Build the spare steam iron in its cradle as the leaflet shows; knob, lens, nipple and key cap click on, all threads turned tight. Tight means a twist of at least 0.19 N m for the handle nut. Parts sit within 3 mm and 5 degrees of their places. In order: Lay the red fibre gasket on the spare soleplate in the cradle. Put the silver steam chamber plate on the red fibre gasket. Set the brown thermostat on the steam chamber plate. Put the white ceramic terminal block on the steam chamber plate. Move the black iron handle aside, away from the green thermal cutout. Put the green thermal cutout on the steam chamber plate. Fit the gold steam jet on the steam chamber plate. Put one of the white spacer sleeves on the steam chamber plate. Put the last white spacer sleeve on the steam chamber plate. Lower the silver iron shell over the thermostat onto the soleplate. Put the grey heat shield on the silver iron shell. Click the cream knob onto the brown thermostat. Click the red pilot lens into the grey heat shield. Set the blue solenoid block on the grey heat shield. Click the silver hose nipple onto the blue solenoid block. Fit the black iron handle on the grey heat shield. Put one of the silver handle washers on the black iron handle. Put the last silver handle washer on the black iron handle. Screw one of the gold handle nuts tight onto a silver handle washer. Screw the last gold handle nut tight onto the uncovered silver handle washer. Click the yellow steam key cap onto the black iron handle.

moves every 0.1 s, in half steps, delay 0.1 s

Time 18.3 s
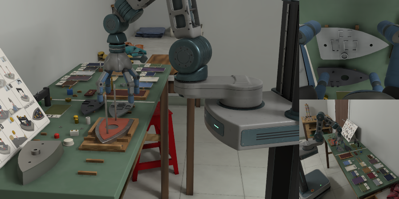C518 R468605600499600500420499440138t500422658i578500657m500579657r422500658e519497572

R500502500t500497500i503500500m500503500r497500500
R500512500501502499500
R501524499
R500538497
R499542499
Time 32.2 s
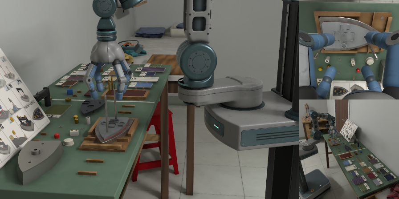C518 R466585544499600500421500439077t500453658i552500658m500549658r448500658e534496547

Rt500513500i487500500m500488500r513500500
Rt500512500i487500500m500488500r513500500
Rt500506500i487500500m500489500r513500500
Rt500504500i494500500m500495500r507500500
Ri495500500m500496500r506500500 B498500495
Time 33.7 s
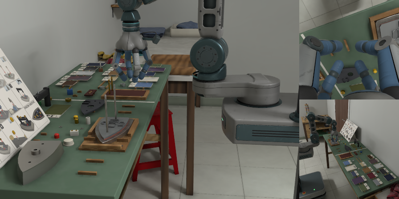C518 R483584590500600500404500471040t500470658i529500658m500529658r471500658e547496567

B491501473
R499500499 B496500489
R497500497 B499500497
B500500493
B501500484
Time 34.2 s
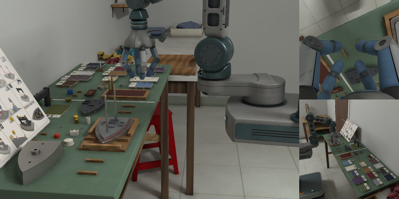C518 R488584597500600501402500478040t500470658i529500658m500529658r471500658e552496571

B500500476
B500500470
R501500501 B500500463
B500500457
B500500451
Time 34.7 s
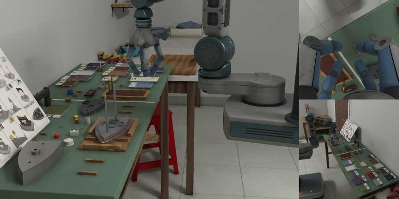C518 R493585610500600501401500489040t500470658i529500658m500529658r471500658e552496576

B500500446
B500500441
R501500501 B500500437
B500500432
B500500428
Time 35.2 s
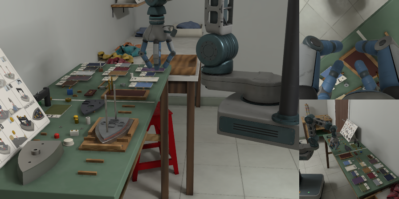C518 R506585635500600501401500512040t500470658i529500658m500529658r471500658e556496588

B500500425
B500500423
B500500420
B500500418
B500500417
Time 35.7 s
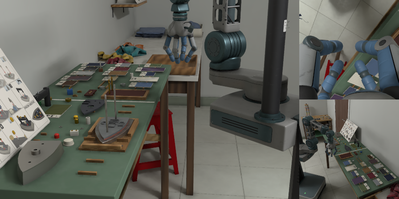C518 R531585661500600501408500540040t500470658i529500658m500529658r471500658e565496601

B500500417
B500500417
B500500418
B500500419
B500500421
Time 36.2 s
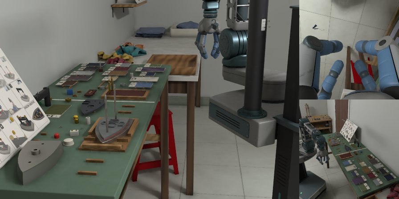C518 R566585680500600500426500567040t500470658i529500658m500529658r471500658e579496612

B500500424
B500500427
B500500430
B500500434
B500500439
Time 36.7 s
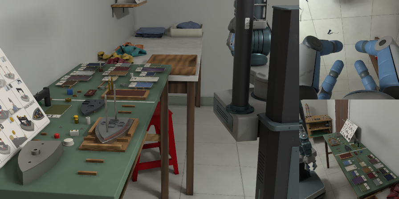C518 R600585687500600500447500585040t500470658i529500658m500529658r471500658e594496618

B500500445
B500500450
B500500456
B500500462
R497500500 B500500469
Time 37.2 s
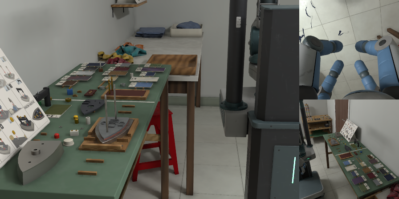C518 R624585685500600500465500594040t500470658i529500658m500529658r471500658e606496619

B500500475
B500500481
B500500488
hold
B502500503
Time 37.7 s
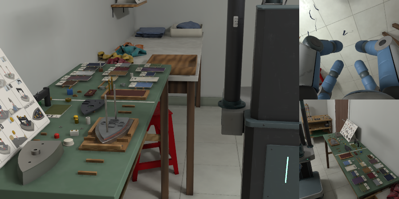C518 R633585684500600500472500596040t500470658i529500658m500529658r471500658e611496619

B506500511
B510501521
R499500501 B515501530
B519501536
R499500501 B523501542
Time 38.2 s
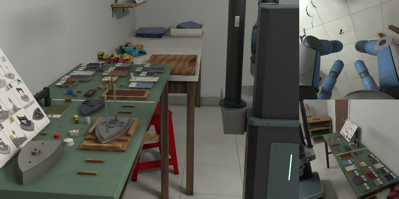C518 R625584691500600500466500594040t500470658i529500658m500529658r471500658e608496624

R499500501 B526502550
B530502556
B533502560
B536502565
B538503571
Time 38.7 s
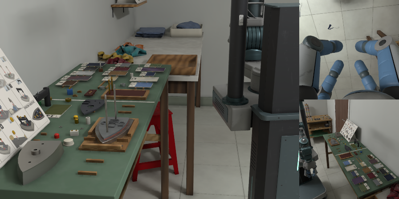C518 R596584710500600500444500583040t500470658i529500658m500529658r471500658e594496641

R497500500 B540503575
B541503576
B542503577
B543504579
B543504580
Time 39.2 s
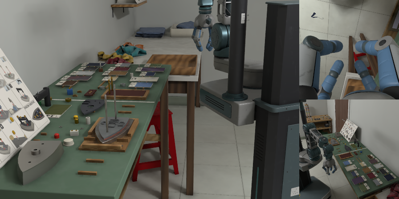C518 R558584722500600500424500565040t500470658i529500658m500529658r471500658e577496654

B542504578
B541503575
B540503572
B538503570
B535503567
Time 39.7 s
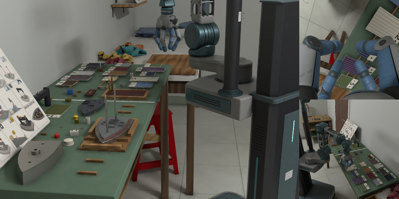C518 R514584724500600500408500539040t500470658i529500658m500529658r471500658e552496665

B533503561
B530502555
B526502548
B523502542
B519502534
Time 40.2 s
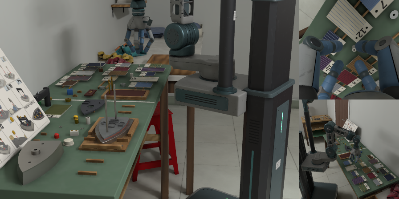C518 R482584716500600501402500518040t500470658i529500658m500529658r471500658e531496667

R501500501 B515501525
B510501518
B506501512
R501500501
R501500501
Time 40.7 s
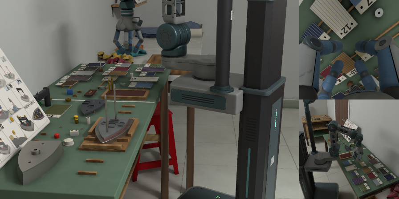C518 R471584712500600501401500510040t500470658i529500658m500529658r471500658e523496667

hold
hold
hold
hold
hold
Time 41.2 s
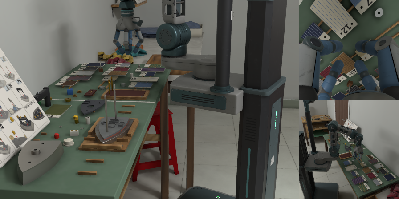C518 R471585712500600501401500510040t500470658i529500658m500529658r471500658e523496667

hold
hold
R488506514500492500500 B500500500
R476512530500482500500
R461518549500470500500
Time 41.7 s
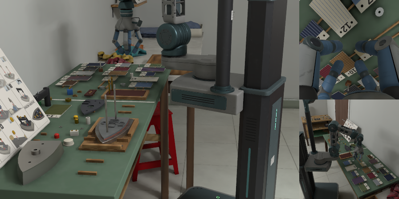C518 R470585714500600501400500506040t500470658i529500658m500529658r471500658e522496668

R448524565500460500500
R435530577500450500500
R426534588500442500500
R426534594500440503500
R424534595500440503500
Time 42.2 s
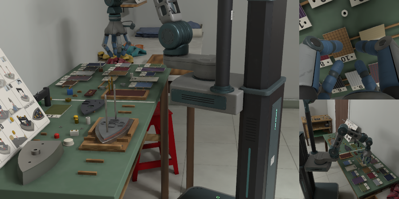C518 R454593733501600500407501464040t500470658i529500658m500529658r471500658e506500687

R426534594501440501500
R426536591503442503500
R433532581503450503500
R444526569503458503500
R458520549501468501500
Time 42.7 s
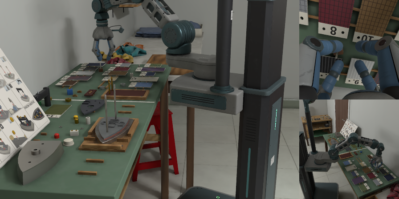C518 R435601756501600500436500423040t500470658i529500658m500529658r471500658e490518709

R471514531501480501500
R486506515
hold
R499498501501500501500
hold
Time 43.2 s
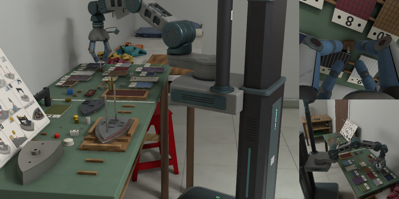C518 R430604762500600500446500416040t500470658i529500658m500529658r471500658e484530715

R500500500
hold
hold
R499514501499500501500t500506500i494500500m500494500r507500500
R499528501t500503499i495500498m500495498r505500498
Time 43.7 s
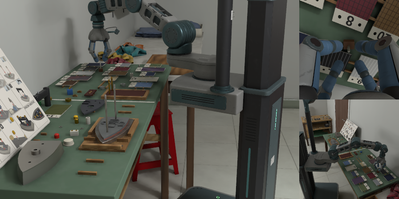C518 R430604762500600500447500415040t500470658i529500658m500529658r471500658e485529715

R500536503t500513494i480500491m500480491r520500491
R499536501t500505500i495500500m500495500r505500500
R500530500t500501502i500500502m500500502r501500502
R500522500t500498503i504500504m500504504r497500504
R500510500t500501500i500500501m500501501r500500501
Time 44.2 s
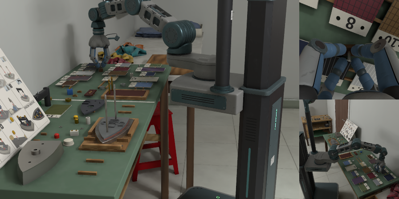C518 R430613762500600500447500415022t500478657i520500656m500520656r481500656e484532717

Rt500514493i481500490m500481490r519500490
Rt500503500i498500500m500498500r501500500
Rt500507497i489500494m500489494r512500494
Rt500511493i481500488m500482488r519500487
Rt500515491i477500485m500477485r524500485
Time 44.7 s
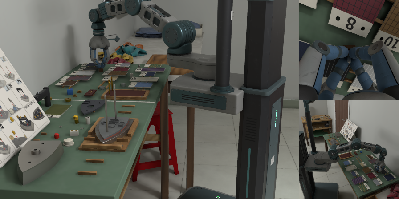C518 R430614762500600500447500415005t500486654i511500653m500511653r489500653e484532717

Rt500506497i487500493m500489494r513500493
R500500500500502500500t500499501i496500499m500498500r504500499
R503498500500514500500t500499501i497500499m500500501r503500499
R507498499500528500500m500499500r504500498
R509498498500534500500m500498499
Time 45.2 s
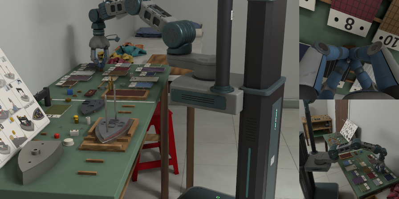C518 R430613762500600500441500419004t500487654i511500654m500510653r490500654e484532717

R506498497500536500500
R504500499500534500500
R504500499500528500500
hold
R503500500500504500500
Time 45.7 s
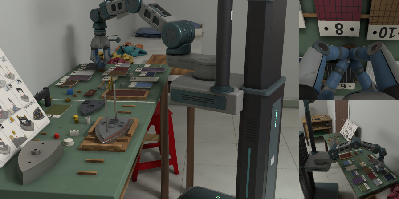C518 R432613762499600500420500440004t500487654i511500654m500510653r490500654e484530715

Rm500497498
hold
Ri497500498m500498499r504500498
Ri499500499m500499500r501500499
Rt500499500i501500500m500501500r499500500
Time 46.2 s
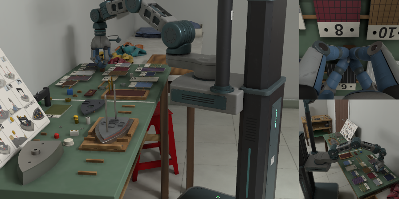C518 R432613762499600500420500440004t500487654i511500654m500510653r490500654e485530715

Rt500497500i503500500m500504500r497500500
Rt500495500i505500500m500506500r495500500
Rt500489502i514500502m500514503r485500502
Rt500488503i514500503m500514504r486500503
Rm500512503r488500503
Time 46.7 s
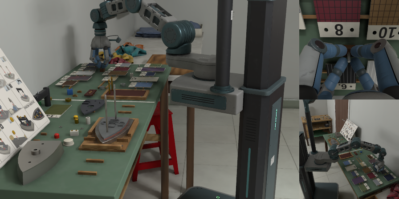C518 R432613762499600500420500440026t500476656i523500656m500522655r477500656e485530715

Rt500495502i506500502m500507502
Rt500497501
Rr498500500
Rm500501500
Ri501500500m500501500r499500500
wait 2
R500506500500502500500
R501512501
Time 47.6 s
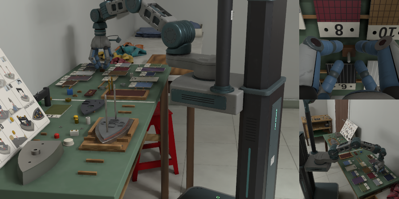C518 R432613762499600500420500440039t500471658i529500657m500529657r471500657e485530715

R503516500499502499500
R503512500
R500506500
R500502500
hold
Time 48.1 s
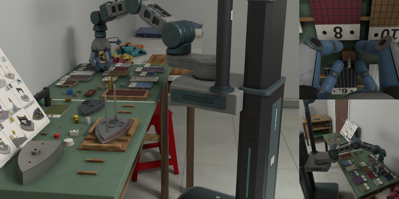C518 R432616762500600499419500441039t500471658i529500657m500529657r471500657e484531716

hold
Rt500506500i495500500m500495500r504500500
hold
Rt500506500r504500500
Rt500501499i495500500m500501500r505500500
Rt500504498i496500498m500495498r504500498
Rt500508496i489500495m500488495r511500495
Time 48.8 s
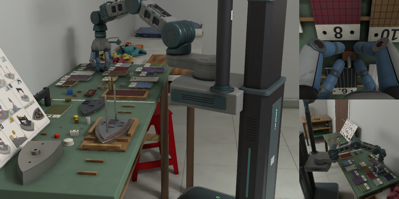C518 R432616762500600499419500441033t500475658i525500658m500527658r474500658e484531716

Rt500513495i483500492m500481492r517500492
Rt500513494i483500491m500481491r518500491
R500494500t500512495i483500492r517500492
R500482500
R500466497
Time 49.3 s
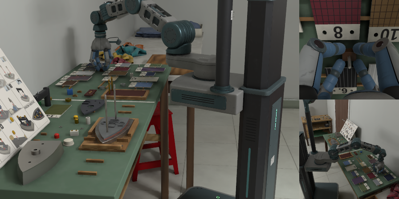C518 R432616762500600499419500441029t500477657i523500657m500525657r475500657e484531716

R502452493
R504444472
R509444444
R511450417
R516458395
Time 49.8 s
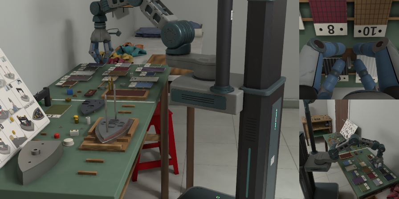C518 R433603754500600500419500441029t500477657i523500657m500525657r475500657e487522711

R518468382
R518474376
R518480376
R518484376e529460415
R519486375e530466417
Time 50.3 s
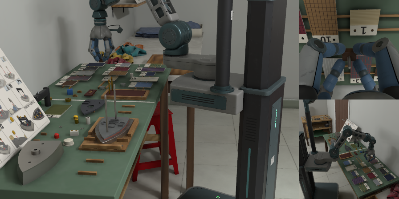C518 R438595722499600500419500441029t500477657i523500657m500525657r475500657e495505690

R518486373500500497500e534472424
R518486376
R518486376
R518484373499498499500
R518484376
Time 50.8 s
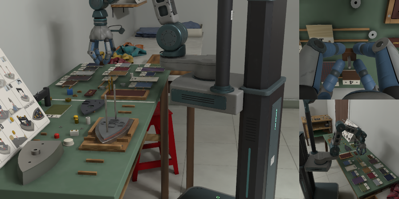C518 R443591686500600501419500441029t500477657i523500657m500525657r475500657e507497666

R518482376
R518482376
R518480376
R519480378t500511495i484501492m499481491r518501491
R518480379
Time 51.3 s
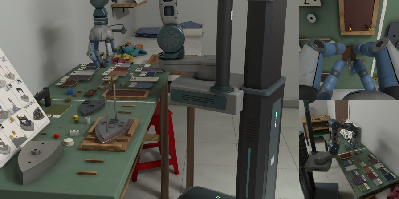C518 R448587656500600501419500441029t500477657i523500657m500525657r475500657e514496655

R519482378
R518480376i484501492m499481491r517501491
R519480378i484501493m499481491r517501492
R519482378i484501492m499481491r517501492
R519482378
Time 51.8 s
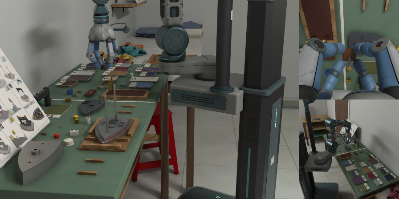C518 R453581623500600501419501441029t500477657i523500657m500525657r475500657e519496644

R519482378i484501492m499481491r517501492
R519484378500498500500i484501493m499481491r517501492
R522486378i484501493m499481491r517501492
R522486378i484501492m499481491r517501492
R522486378i484501492m499481491r517501492
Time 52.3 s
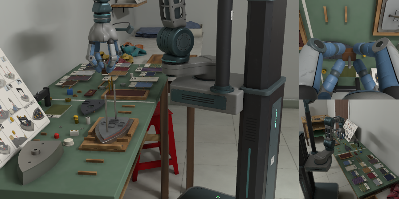C518 R458577590500600501420501440029t500477657i524500657m500525657r475500657e516496631

R521488376i484501492m499481491r517501492
R521490376i484501492m499481491r517501492
R521494379i484502492m499481491r517501492
R520498391i484502492m499481491r517502492
R518500406t500510496i484502492m499481491r517502492
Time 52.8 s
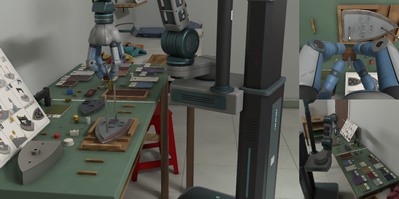C518 R464575557501600502420501440029t500477657i523500657m500525657r475500657e512499611

R512504430i484502492m499481491r517502492
R508510455i484502492m499481491r517502492
R504510478i484502493m499481491r517502492
Ri484502493m499481491r517502492
R500500500i484502493m499481491r517502492
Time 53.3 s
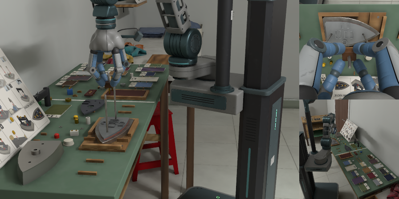C518 R466576543500600501420501440029t500477657i523500657m500525657r475500657e510503599

Ri484502492m499481491r517502492
Ri484502492m499481491r517502492
R500508503499498501500i484502492m499481491r517502492
R500524506i484502492m499481491r517502492
R498542507499500501500i484502492m499481491r517502492
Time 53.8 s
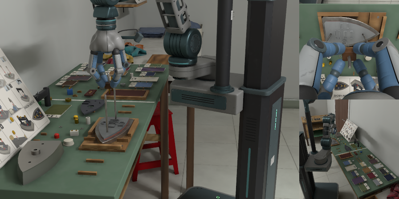C518 R466578544500600500420500439029t500477657i523500657m500525657r475500657e510503600

R498562504i484502492m499481491r517502492
R501574501i484502492m499481491r517502492e495506486
R503578500i484502492m499481491r517502492
R501574499i484502492m499481491r517502492
R500564500i484502492m499481491r517502492
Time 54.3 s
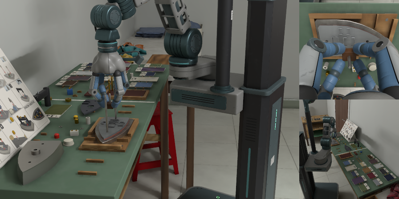C518 R466596544500600500420500440029t500477657i523500657m500525657r475500657e509504598

R501550501i484502492m499481491r517502492
R503536500i484502492m499481491r517502492
R501520501i484502492m499481491r517502492
R500508500i484502492m499481491r517502492
Ri484502492m499481491r517502492
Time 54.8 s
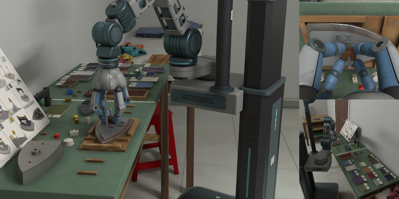C518 R466606544499600500420500440029t500477657i523500657m500525657r475500657e506507594

Ri484502492m498481491r517502492
Ri484502492m498481491r517502492
Ri484502492m498481491r517502492
R501500501499500499500i484502493m498481491r517502492
R501502501i484502493m498481491r517502492
R501504501i484502492m498481490r517502492
R501506501i484502492m498481491r517502492
